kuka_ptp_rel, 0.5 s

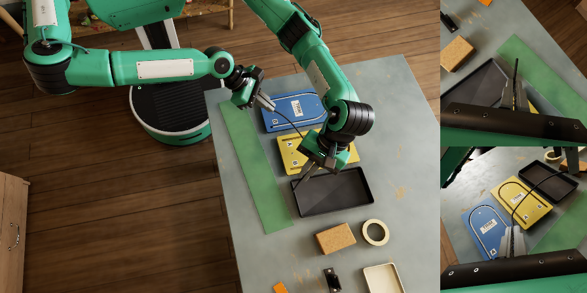R joints 103 -3 -104 86 -115 40 55, 603 274 968, 45 59 -67, 80 -60 0, 3. L joints 72 28 -39 55 -111 91 -39, 821 292 958, 27 -39 -88, -82 -58 0, 3. Torso joints 547. Camera 939 53 1685, -34 6 -94, 29 96 -4

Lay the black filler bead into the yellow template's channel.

R: PTP_REL {A1 -9.09, A2 -7.23, A3 6.66, A4 -22.29, A5 25.90, A6 -4.49, A7 -46.77}
R: GRIP(0.0)
L: PTP_REL {A1 2.66, A2 1.66, A3 -0.68, A4 -9.93, A5 6.62, A6 7.39, A7 -27.22}
L: GRIP(0.0)
